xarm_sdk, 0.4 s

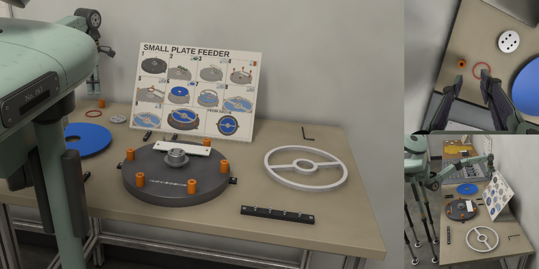R 845 140 92, -1 -1 -100, -93 -38 1, 37. Base. Camera -401 -460 589, 88 14 -45, 17 -98 4
arm.set_servo_cartesian([844.9, 139.9, 92.0, 179.2, -0.2, -67.9])
arm.set_gripper_position(263)
base.move(0.0, 0.0, 0.0)

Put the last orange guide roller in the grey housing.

arm.set_servo_cartesian([878.5, 126.3, 68.7, 179.8, -0.2, -75.3])
